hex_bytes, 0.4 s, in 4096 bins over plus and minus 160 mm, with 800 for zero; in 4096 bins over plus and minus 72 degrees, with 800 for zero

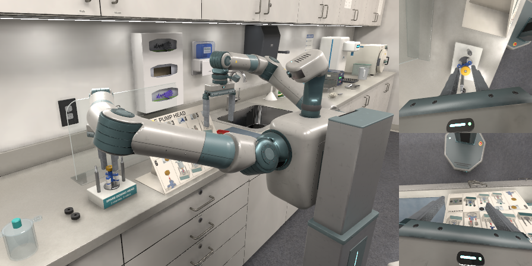R 86 379 1219, 0 100 0, -79 0 -61, 128. L -333 486 986, 1 100 0, 94 -1 -34, 37. Base. Camera 615, 0 34 94, 100 0 0

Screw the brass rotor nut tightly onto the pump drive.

8008008008008008000008007FA7F88097FD79BD3A800800800
